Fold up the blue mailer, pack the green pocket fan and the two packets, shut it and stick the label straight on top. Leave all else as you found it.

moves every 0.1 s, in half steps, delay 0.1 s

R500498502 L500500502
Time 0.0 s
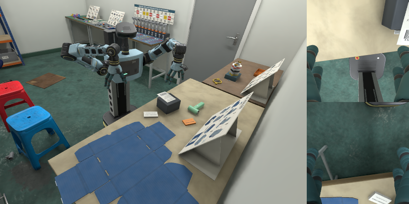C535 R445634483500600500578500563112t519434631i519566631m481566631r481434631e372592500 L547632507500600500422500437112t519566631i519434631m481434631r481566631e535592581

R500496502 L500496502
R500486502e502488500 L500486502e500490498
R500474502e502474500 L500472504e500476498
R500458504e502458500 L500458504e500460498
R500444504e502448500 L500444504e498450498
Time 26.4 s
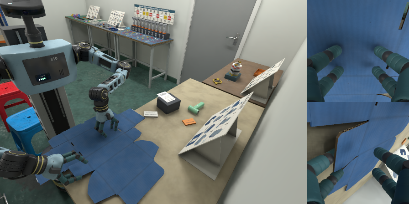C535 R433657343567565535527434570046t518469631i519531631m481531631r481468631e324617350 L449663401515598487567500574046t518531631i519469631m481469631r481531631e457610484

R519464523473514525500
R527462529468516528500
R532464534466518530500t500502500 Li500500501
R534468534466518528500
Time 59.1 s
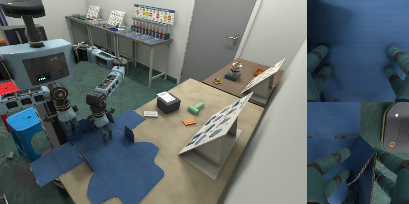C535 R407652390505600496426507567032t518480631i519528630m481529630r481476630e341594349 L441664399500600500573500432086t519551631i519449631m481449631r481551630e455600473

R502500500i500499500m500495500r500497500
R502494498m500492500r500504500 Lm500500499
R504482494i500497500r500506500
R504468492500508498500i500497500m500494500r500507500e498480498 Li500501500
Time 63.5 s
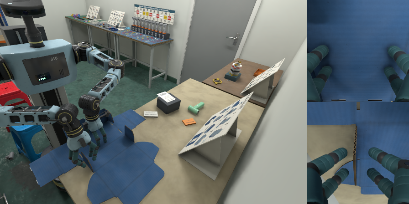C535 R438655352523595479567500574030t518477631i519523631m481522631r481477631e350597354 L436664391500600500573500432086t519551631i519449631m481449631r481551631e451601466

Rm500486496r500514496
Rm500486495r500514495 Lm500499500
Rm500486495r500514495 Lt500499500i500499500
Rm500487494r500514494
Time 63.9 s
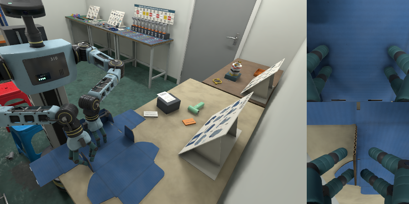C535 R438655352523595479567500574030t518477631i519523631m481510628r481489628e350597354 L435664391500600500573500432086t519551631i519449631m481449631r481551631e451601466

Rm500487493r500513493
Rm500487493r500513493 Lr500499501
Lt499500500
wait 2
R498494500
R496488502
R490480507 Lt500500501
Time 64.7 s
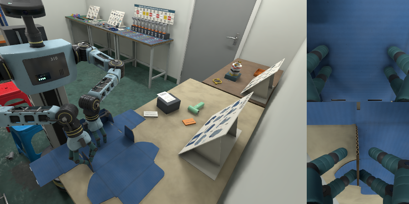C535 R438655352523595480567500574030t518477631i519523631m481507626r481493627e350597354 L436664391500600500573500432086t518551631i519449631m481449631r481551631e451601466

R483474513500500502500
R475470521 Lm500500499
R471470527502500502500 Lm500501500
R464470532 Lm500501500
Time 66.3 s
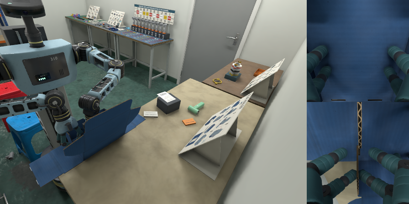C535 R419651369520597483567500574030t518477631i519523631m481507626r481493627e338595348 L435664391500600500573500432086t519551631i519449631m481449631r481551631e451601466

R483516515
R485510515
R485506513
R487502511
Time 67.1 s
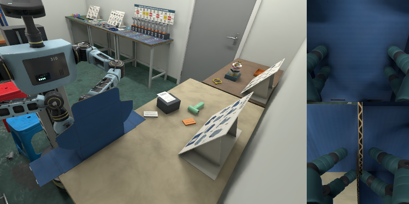C535 R415655373518597484567500574030t518477631i519523631m481507627r481492627e336597348 L435664391500600500573500432086t519551631i519448631m481448631r481551631e451601466

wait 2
R500498502 Lt500501500
hold
R502498500 Lr500500501
Lm500502501
Rr500511494
R500498502 Lm500502501
R500498502 Li500502501
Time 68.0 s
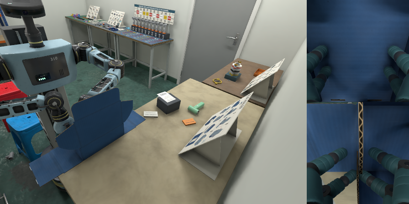C535 R415655373518597484567500574030t518477631i519523631m481507627r481492627e336597348 L435664391500600500573500432087t519551631i519449631m481449631r481551631e451601466

hold
Rt500508500i500495500 Lr500501500
Rt500509500i500494500 Lm500502500
Rt500509500i500494500
Rt500510499i500493499
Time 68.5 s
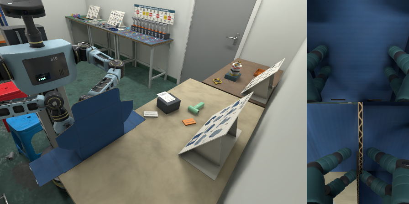C535 R415655373518597484567500574019t518484631i519519631m481507627r481492627e336597348 L435664391500600500573500432087t519551631i519449631m481449631r481551631e451601466

Rt500510498i500493499 Li500502500
Ri500493499
Rt500504499i500493499 Lt499500500
Lt499499500
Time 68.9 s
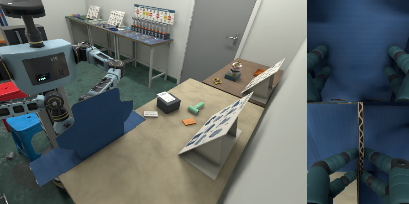C535 R415655373518597484567500574001t518494629i519512630m481507627r481492627e336597348 L435664391500600500573500432087t519552631i519449631m481449631r481551631e451601466

hold
Rt500503499
Rt500505499
Rt500506498 Lt500499500i500503501
Rt500506498
Rt500506497
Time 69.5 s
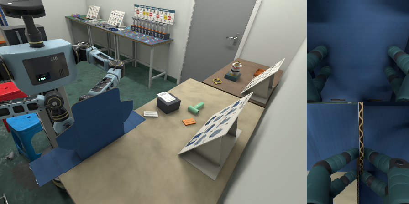C535 R415655373518597484567500574000t518496630i519511631m481507627r481492627e336597348 L435664391500600500573500432087t518551631i519449631m481449631r481551631e451601466

hold
hold
R504506498
R508516494
R511524491
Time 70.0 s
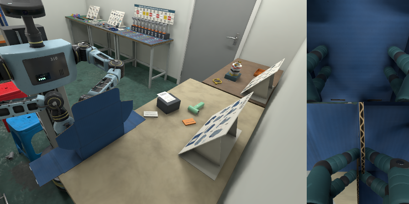C535 R415655373518597484567500574000t518497629i519512631m481507627r481492627e336597348 L435664391500600500573500432086t518551631i519449631m481449631r481551631e451601466

R513532489 Lt501499501
R513540487t500498500
R513546487t501497500
R509538488t501497501m500489495 Lr500499500
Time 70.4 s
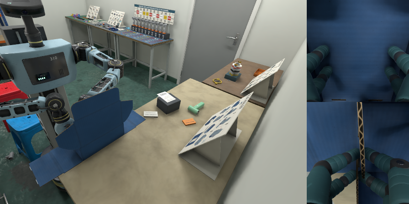C535 R416657372519597483567499574000t518497629i519512631m481505625r481492626e337598348 L435664392500600500573500432085t518551631i519450631m481451631r481552631e451601465

R506528492t501499500i500497499 Li500501500m500499500r500499500
Rt500501500m500494498r500507497 Lt501499500
Rt500504499i500497499m500493497 Lr500499500
Li500500501m500499501
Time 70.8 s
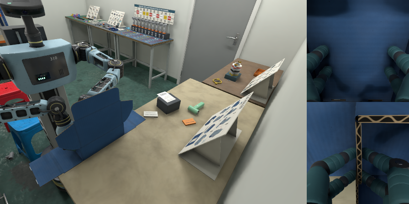C535 R417660371519597483567499574001t519493630i519510630m481505625r481492626e338599348 L435664392500600500573500432085t518551631i519450631m481450631r481552631e451601465

Lr500499500
Lm500499501r500499500
Rt499502499m500494498r500506498 Lt501506500i500495500m500493500r500505500
R504506496t499504498 L502512502t501512500i500489500m500487500r500511500
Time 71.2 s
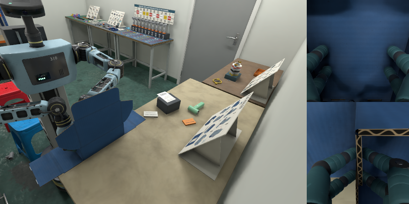C535 R417661371519597483567499574000t519495630i519510630m481506625r481492626e338600348 L435664391500600500573500432085t519550631i519449631m481449631r481551631e451601465

R504506494 Lt500514499i500487499m500485499r500512500
R506502492t499506497 Lt500512499i500488499m500486498r500508500
R509498490t499506497m500494497 L500508502i500492499m500489498
Rt499507497 L498498502m500493498r500503499
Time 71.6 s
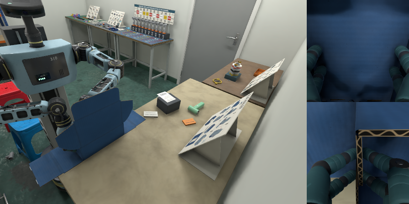C535 R417661371519597484567500574000t518495629i519511630m481506626r481491626e338600349 L435665391500600500574500432109t519563631i519438631m481438632r481560631e451601466

R508496492500498500500 L494488504t499494502i500507502m500507502r500493502
R504498496500492500500 L486486509500494500500t499482504i500526504m500527505r500476503
R500496500500486500500 L479486515500486500500t500471504i500543502m500544503r500458501
R498498502500476500500 L473492519500478500500t500471501i500544498m500545499r500457497
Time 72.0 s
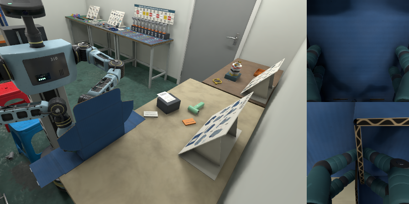C535 R418661370519597484566500575000t518497629i519512631m481506626r481491626e338600349 L435664392500600500574500433100t519559633i519443633m481442633r481555633e451600466

R498498504500472500500 L473496521500472500500t500512497i500482496m500483496r500519497
R500500504500470500500 L475498519500470500500
R500500504500474500500 L479498517500474500500
R500500504 L489488509i500481496
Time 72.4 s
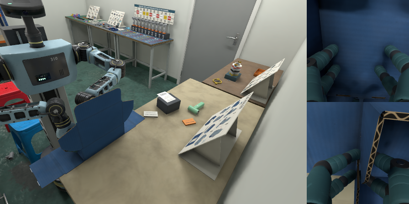C535 R418660370521597487556499583000t518498629i519513631m481506626r481491627e336599348 L431663394500600500582500443083t519554633i519455635m481454635r481545634e452600468

L498472504t500502499i500489496e502484500
L502438500i500491497e502464496
L502406500i500493497
L504382504
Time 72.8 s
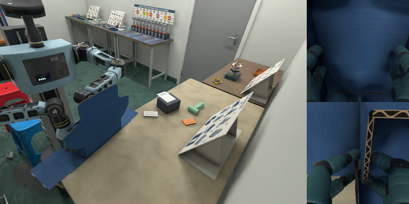C535 R418660370521597488550499587000t518498629i519513631m481506626r481491627e336599348 L430659395500600500586500449106t519561631i519439631m481439631r481560632e453598468

L505376514500496502500
L516402537500486508500i500498499
L527436563497474516500i500500501
L538468586495464522500i500503502
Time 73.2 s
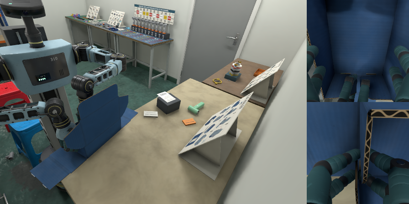C535 R418660370521597488550499587000t518498629i519513631m481506626r481491627e336599348 L431642396499600499587500451110t519561631i519435629m481439631r481560632e454591470

L545488600493460526500i500504502
L547498607493456528500e537518638
Re502496500 L548502609495456528500
L546502611494456530500
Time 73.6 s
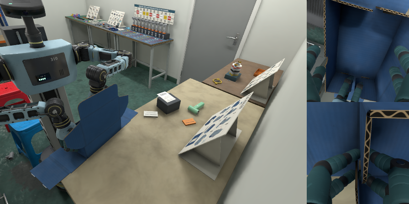C535 R418660370521597488550499587000t518498629i519513631m481506626r481491627e336599348 L437638410488599494594509468108t519561631i519437631m481439631r481560632e461592487

L546502611494456530500i500501500
L546502611493456528500
L548504611493456528500
L548504611495456528500
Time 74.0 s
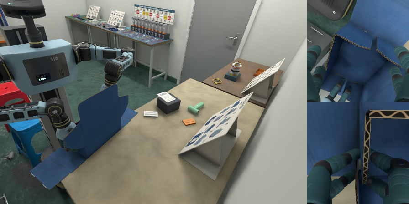C535 R418660370521597488550499587000t518498629i519513631m481506626r481491627e336599348 L444638426476596486597523490106t519561631i519439631m481439631r481560632e462594510

L546504611495456528500
L546504611495456528500
L546504609493456528500
L547512605493456528500
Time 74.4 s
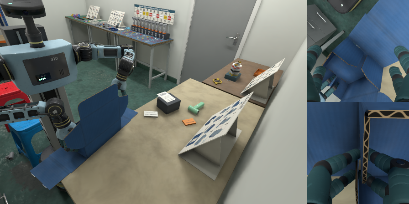C535 R418660370521597488550499587000t518498629i519513631m481506626r481491627e336599348 L451638442467591475592537511106t519561631i519439631m481439631r481560632e456595531

L545522598493456528500
L544540588495456528500
L544556578495456526500
L543572566495456526500
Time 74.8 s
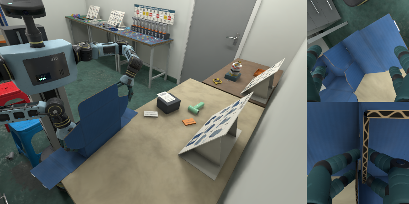C535 R418660370521597488550499587000t518498629i519513631m481506626r481491627e336599348 L458641457461584463581551530106t519561631i519439631m481439631r481560632e446593547

L543582560493456526500
L543590556493456526500
L543592556493454526500
L541594556493454526500
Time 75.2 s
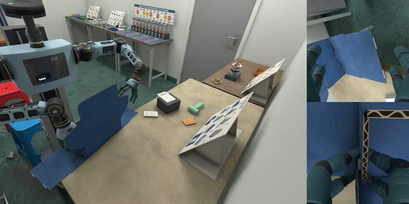C535 R418660370521597488550499587000t518498629i519513631m481506626r481491627e336599348 L465652467459576450564563544106t519561631i519439631m481439631r481560632e441592552

L541594556495454526500
L539596552495456526500
L538598546495458524500
L531606526495468516500
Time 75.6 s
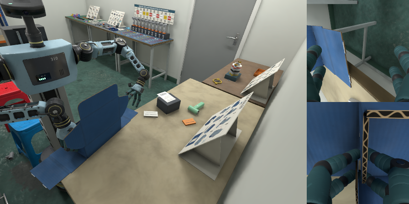C535 R418660371521597488550500587000t518498629i519513631m481506626r481491627e336599348 L471667475462568438542573554106t519561631i519439631m481439631r481560632e441593553

L518612503
L500594468
L481564441
L468526428
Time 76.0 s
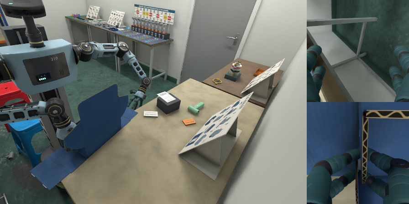C535 R418660371521597488550500587000t518498629i519513631m481506626r481491627e336599348 L476683477465564431528577557106t519561631i519439631m481439631r481560632e445599547

L464498430
L471490450
L483490471
hold
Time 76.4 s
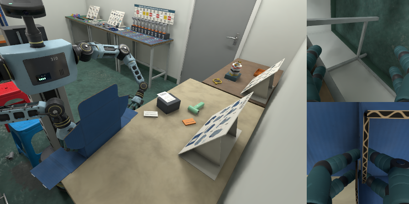C535 R418660370521597488550500587000t518498629i519513631m481506626r481491627e336599348 L471686467466564431529577558106t519561631i519439631m481439631r481560632e447601545

hold
hold
hold
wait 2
R496500500 L496500500
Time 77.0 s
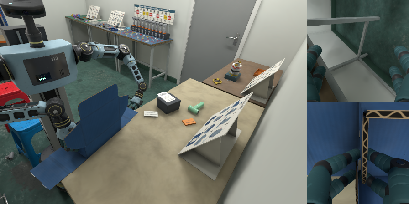C535 R418660370521597488550500587000t518498629i519513631m481506626r481491627e336599348 L470686465466564431529577557106t519561631i519439631m481439631r481560632e447601545

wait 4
Lt500501500i500499500r500501500
Lt500502500i500498500m500498500r500503500
Lt500504500i500496500m500496500r500505500
Lt500504500i500496500m500496500
Lm500497500
hold
hold
hold
L500488502500502500500t500494500i500506500m500506500r500494500
L504478506500504500500t500488500i500512500m500512500r500488500
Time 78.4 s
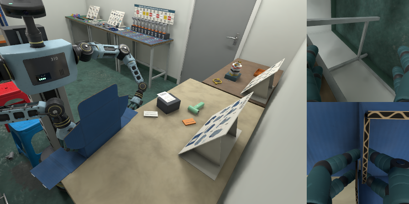C535 R418660370521597488550500587000t518498629i519513631m481506626r481491627e336599348 L470686465466564431529577557112t519566631i519434631m481434631r481566631e447601545

L506462506502504500500t500488500i500511500m500511500
L504452504504506498500t500489499i500511499m500511499r500490499
L502440500506506496500t500489500i500510500m500511500r500490500
L500430496508508494500t500488494i500511497m500511498r500490498
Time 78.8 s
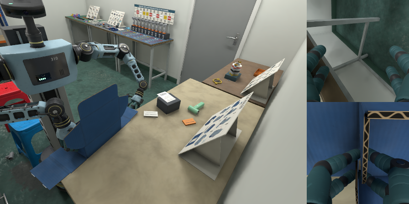C535 R418660370521597488550500587000t518498629i519513631m481506626r481491627e336599348 L471682466465565432530576557090t519552631i519447631m481446631r481554632e446600546

L498420492510510495500t500494499i500510493m500510493r500490493
L495414488512510493500t500496495i500505496m500505497r500496499
L491410482514508493500t500498500i500503501m500504501r500496501
L485408475516506491500t500492498i500510501m500511501r500488501
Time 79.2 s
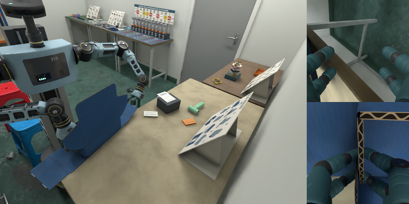C535 R418660370521597488550500587000t517498629i519513631m481506626r481491627e336599348 L471670465464569437535572560067t519542628i519459627m481458627r481543628e444596549

L480408469519502489500t500487497i500519498m500520498r500479497
L476408463519500489500t500486496i500521495m500522495r500477495
L470412456519500489500t500491497i500513496m500515496r500485496
L469416450519500489500t500511500i500482498m500485498r500515497
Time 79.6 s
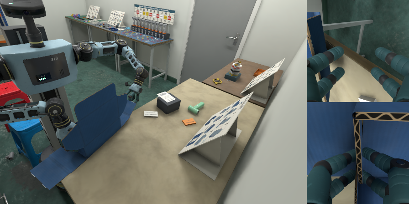C535 R418660371521597488550500587000t517498629i519513631m481506626r481491627e336599348 L469657461467576445540565565037t519529624i519476626m481474627r481526627e443593550

L465424444517500489500i500474499
L463430440514500491500i500472498
Re502500498 L461436434514500491500i500480497e536498456
L462444428514500491500
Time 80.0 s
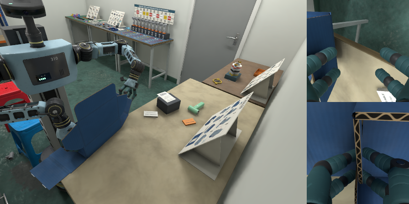C535 R418660370521597488550500587000t517498629i519513631m481506626r481491627e336599348 L465645454471583452543556571063t519539624i519460624m481463625r481538625e445593548

L464452426514500491500i500493499
L464460426512500493500i500496500
L464470426510500493500i500497500
L464480428510500493500i500499500
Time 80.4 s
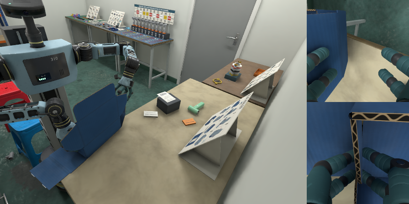C535 R418660370521597488550500587000t517498629i519513631m481506626r481491627e336599348 L459637443475588459545548575072t519540624i519452623m481460625r481541624e452593539

L465492434510500493500i500501501
L467498440512500493500i500502501
L469502446510500493500i500503501
R498500500 L470504452508500494500i500503501
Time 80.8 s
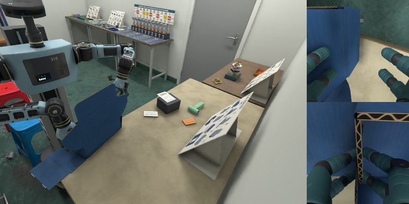C535 R418660370521597488550500587000t517498629i519513631m481506626r481491627e336599348 L455635432478591464547542578070t519540624i519454624m481460625r481541624e458592528

L470508456506500496500i500503501
L472512461504500496500i500502501
L474518463504500496500
L476522465504500496500
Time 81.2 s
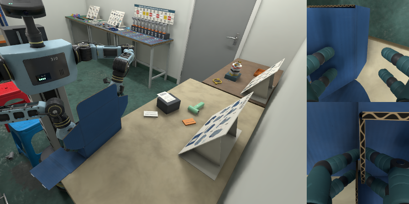C535 R418660370521597488550500587000t517498629i519513631m481506626r481491627e336599348 L451636425480593469548537579064t519540624i519460625m481460625r481541624e460593519

L478528469504500496500
L479532473504500496500
L483536477504500496500m500498500
L487538481504500496500i500497500
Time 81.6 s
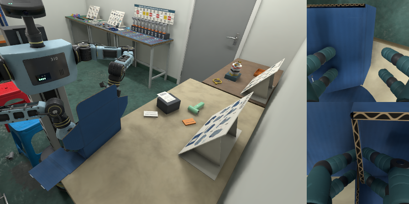C535 R418660370521597488550500587000t517498629i519513631m481506626r481491627e336599348 L447640420482594471549534580063t519540624i519461625m481460625r481541624e462594513

L491538488506500494500
L492538492508500494500
L494528496508500494500i500497500m500501500
hold
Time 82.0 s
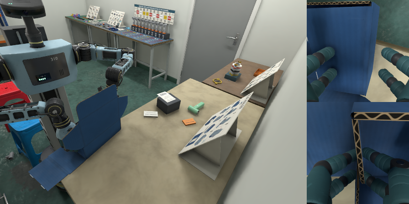C535 R418660370521597488550500587000t517498629i519513631m481506626r481491627e336599348 L446646418484595474550531581065t519540624i519459625m481459625r481541624e462595509

Li500499500
Li500501500
hold
hold
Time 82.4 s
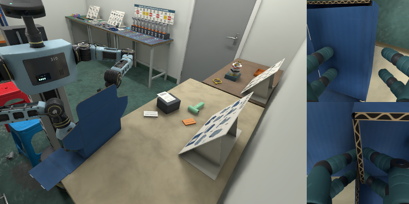C535 R418660370521597488550500587000t517498629i519513631m481506626r481491627e336599348 L446648418485596476550528582066t519540624i519458625m481460625r481541624e462596507

L496514494506500496500t500494493i500507493m500506493r500494493e501492476
L495526488512502493500e502496464
L495536488517502489500t500494493i500507493m500506493r500494493
L497538490519502487500t500494494i500507494m500506494r500494494
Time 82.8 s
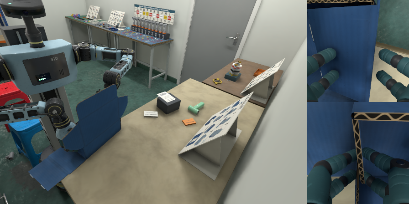C535 R418660370521597488550500587000t517498629i519513631m481506626r481491627e336599348 L445650417487597479551524583055t519535618i519464619m481464619r481535619e462595505

L496538496519500487500t500494494i500507494m500507494r500494494
L498536500519500487500t500495495i500506495m500506495r500494495
L500536504517500489500t500498500i500503500m500503500r500497500
L502536504512500491500t500499501i500504500m500504500r500496500
